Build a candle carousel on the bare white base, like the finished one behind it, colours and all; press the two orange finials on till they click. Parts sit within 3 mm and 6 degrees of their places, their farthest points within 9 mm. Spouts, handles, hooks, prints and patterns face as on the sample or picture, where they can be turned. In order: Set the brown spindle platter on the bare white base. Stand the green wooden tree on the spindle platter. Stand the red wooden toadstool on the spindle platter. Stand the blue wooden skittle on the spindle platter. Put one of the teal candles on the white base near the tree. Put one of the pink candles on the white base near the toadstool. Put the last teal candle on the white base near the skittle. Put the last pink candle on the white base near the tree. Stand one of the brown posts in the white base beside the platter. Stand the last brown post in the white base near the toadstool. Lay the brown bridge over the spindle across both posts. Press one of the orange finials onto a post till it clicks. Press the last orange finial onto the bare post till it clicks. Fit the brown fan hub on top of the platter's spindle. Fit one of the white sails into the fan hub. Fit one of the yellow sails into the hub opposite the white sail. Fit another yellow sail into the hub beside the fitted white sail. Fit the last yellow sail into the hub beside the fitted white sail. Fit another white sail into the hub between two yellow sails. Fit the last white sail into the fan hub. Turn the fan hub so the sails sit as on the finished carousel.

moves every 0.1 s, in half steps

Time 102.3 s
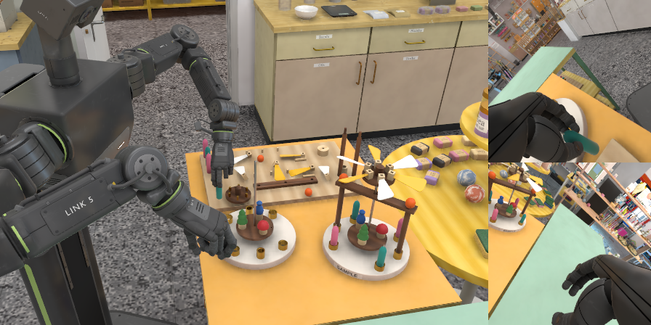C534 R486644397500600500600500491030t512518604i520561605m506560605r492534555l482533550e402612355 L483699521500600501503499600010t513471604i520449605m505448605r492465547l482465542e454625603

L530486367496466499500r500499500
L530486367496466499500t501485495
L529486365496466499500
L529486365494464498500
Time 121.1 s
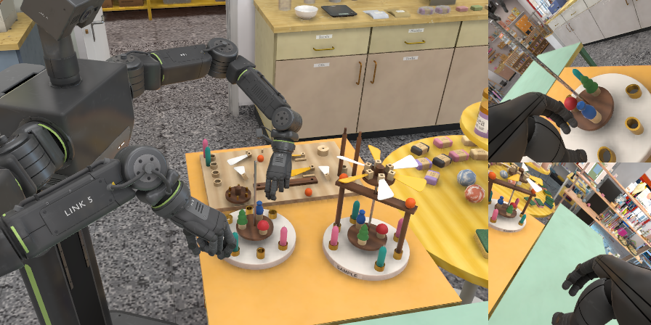C534 R486644397500600500600500491030t512518604i520561605m506560605r492534555l482533550e401612355 L520698511501600499527501596028t512481605i520440605m506440605r492466555l482467550e483628581

L438498628502490501500e411488590
L432498627502490501500
L431496624500490500500
L429496624499490502500
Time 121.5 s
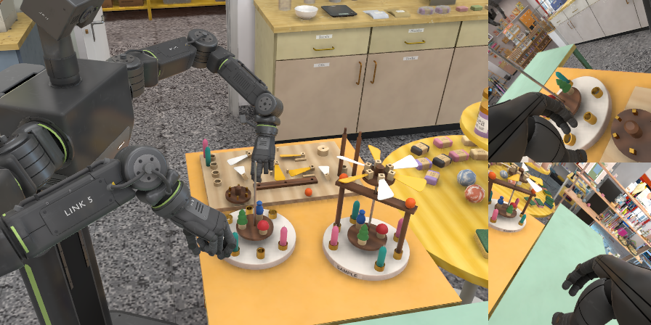C534 R486644397500600500600500491030t512518604i520561605m506560605r492534555l482533550e401612355 L510698532502600499521501598028t512481605i520440605m506440605r492466555l482467550e467626596

L429496624501490502500
L427498623501490502500
L426498621501490502500
L422498618502490501500
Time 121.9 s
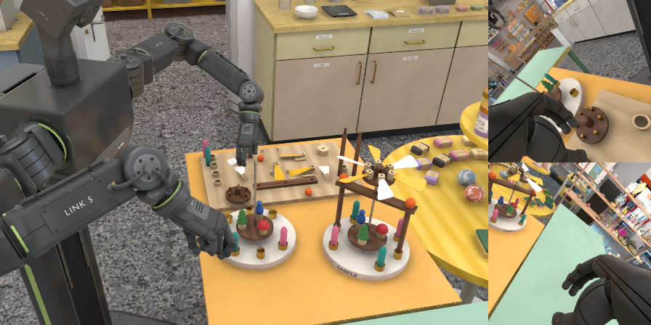C534 R486644397500600500600500491030t512518604i520561605m506560605r492534555l482533550e401612355 L499697551501600499515501599028t512481605i520440605m506440605r492466555l482467550e448624606

L415496614502490501500e377488526
L408496608502490501500e372490519
L402496602499488502500
L396498592499488502500
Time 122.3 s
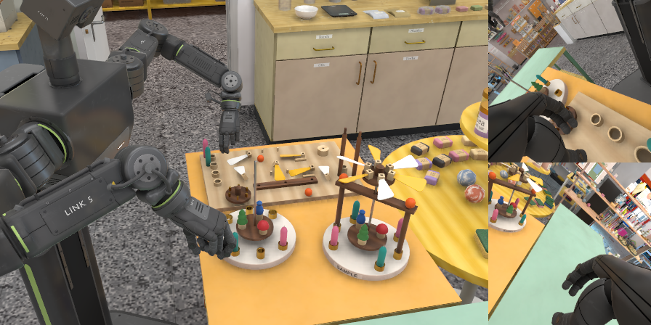C534 R486644397500600500600500491030t512518604i520561605m506560605r492534555l482533550e401612355 L485697569501600499509501600028t512481605i520440605m506440605r492466555l482467550e427623610

L396500584499490502500
L414510564501492502500
L437520547
L464518525
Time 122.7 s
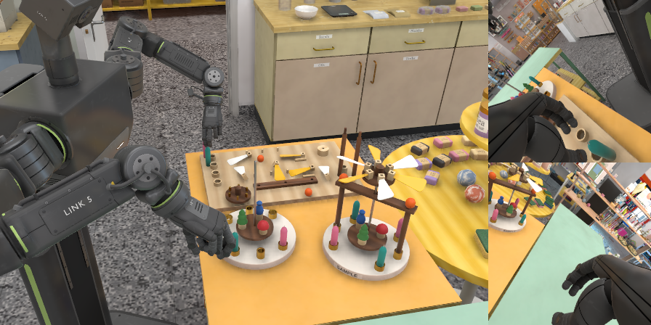C534 R486643397500600500600500491030t512518604i520561605m506560605r492534555l482533550e402612355 L472699579500600499505501600028t512481605i520440605m506440605r492466555l482467550e412620609

L482512514
L493504504
hold
hold
L498510499
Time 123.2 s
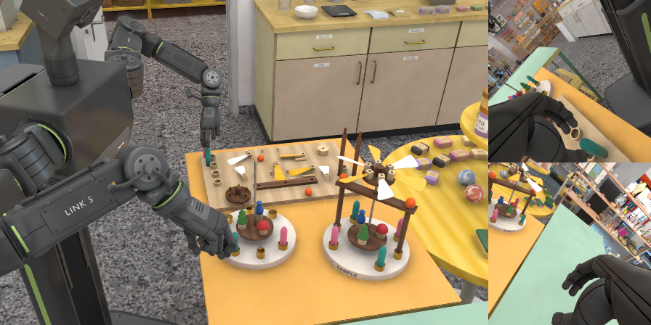C534 R486644397500600500600500491030t512518604i520561605m506560605r492534555l482533550e402612355 L470700580500600500505500600028t512481605i520440605m506440605r492466555l482467550e411620609

L500522500
L500530500
L500532500
L498532499
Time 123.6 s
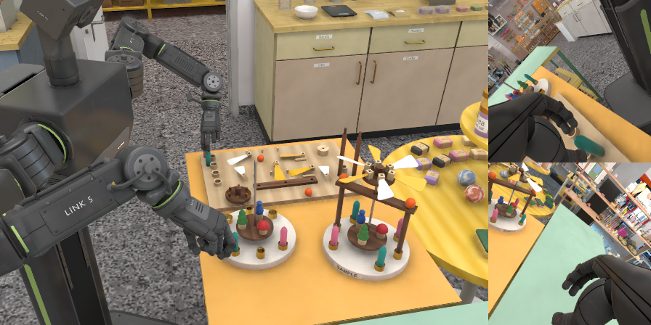C534 R486644397500600500600500491030t512518604i520561605m506560605r492534555l482533550e402612355 L471704580500600500505500600028t512481605i520440605m506440605r492466555l482467550e413621609

L498528499501500498500
L498520499
hold
hold
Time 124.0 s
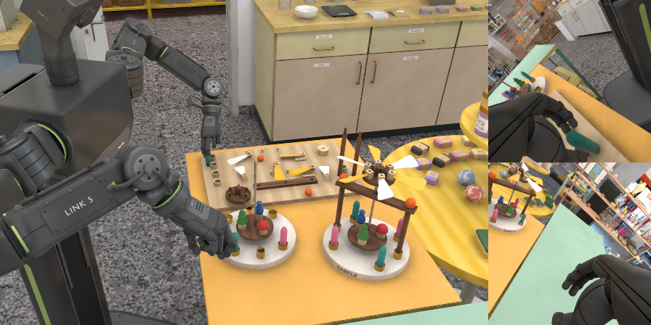C534 R486644397500600500600500491030t512518604i520561605m506560605r492534555l482533550e402612355 L471708580500600500505500600028t512481605i520440605m506440605r492466555l482467550e415622609

hold
hold
L498500499t500493500i500504500m500505500
Lt500488500i500510500m500511500
L498502499t500491500i500511500
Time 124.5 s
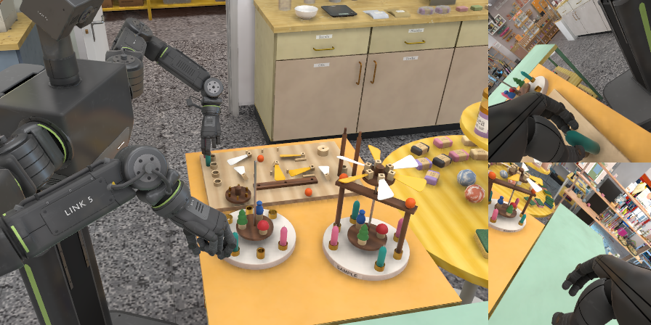C534 R486644397500600500600500491030t512518604i520561605m506560605r492534555l482533550e402612355 L471708580501600500505500600015t512474605i521446605m506447605r492466555l482467550e415622610

L498502499t500494500i499504500m500505500
L498502499t501497499
L498504499t501490497i499502499m499503498
Lt502484494i499506498m499507497r500500497l500500498
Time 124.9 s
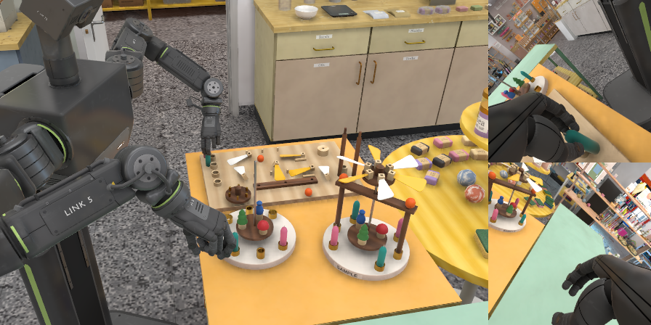C534 R486644397500600500600500491030t512518604i520561605m506560605r492534555l482533550e402612355 L471708580501600500505500600012t513472605i520448605m505449605r492466555l482467550e415622610

Lt502480493i499509497m499509496
Lt501482493l501500498
Lr500500498l501499498
Lr500500498
Lt501483494r500500498l500500498
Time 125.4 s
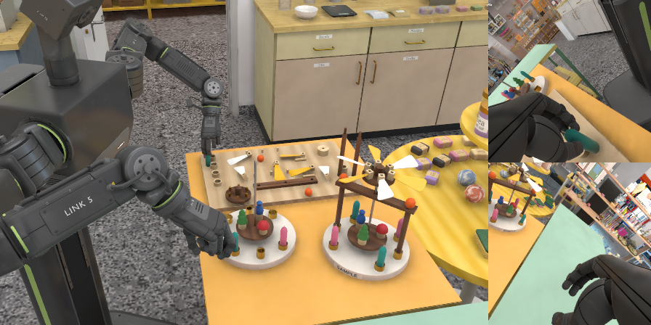C534 R486644397500600500600500491030t512518604i520561605m506560605r492534555l482533550e402612355 L471708580501600500505500600010t513471604i520448605m505449605r492466551l483466546e415622610

L498490499
L498472499r500500498l500500498e482500499
L505456491t501486495i498508498m500507497r500500498
L518448474500498500500t500488496i499506498m500506497l500499498
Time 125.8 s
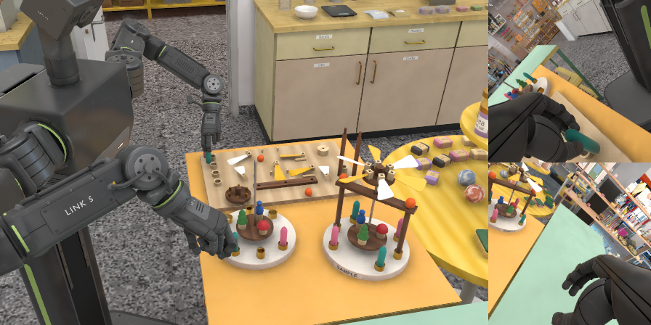C534 R486644397500600500600500491030t512518604i520561605m506560605r492534555l482533550e402612355 L471704579501600500504500600010t513471604i520448605m505449605r492466549l482467544e413622609

L536450445500494500500r500499498
L557456420500492500500t500488496m500506498
L574466398498490499500l500499499
L583476388498490499500t500486495i498507498m500507497r500499499
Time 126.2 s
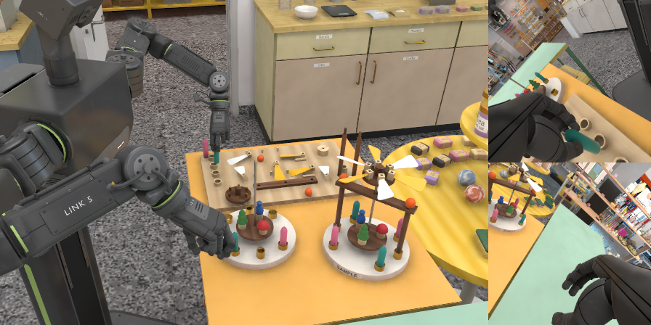C534 R486644397500600500600500491030t512518604i520561605m506560605r492534555l482533550e402612355 L481697567500600500500500600010t512471604i520448605m505449605r492465548l482465543e419621610

L584484382498490499500t501485494i498508497m500508496
L585490380498490499500t501483494i498509497m500509496
L585492378496490499500r499499500
L585494378496490499500
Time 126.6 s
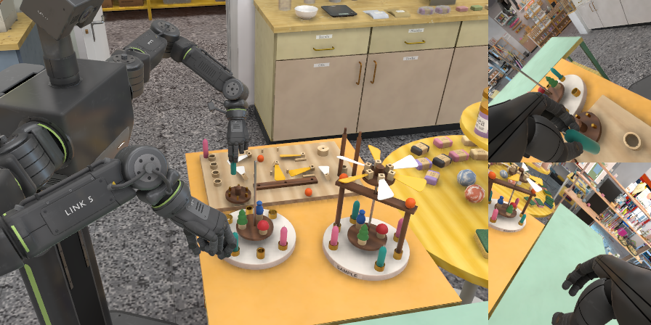C534 R486644397500600500600500491030t512518604i520561605m506560605r492534555l482533550e402612355 L495696548500600500495500600010t512472604i520448605m506449605r492464547l482465543e437623609

L587496379497490497500
L588496377499490498500
L587494379499490498500
L585494378499490498500e621508436
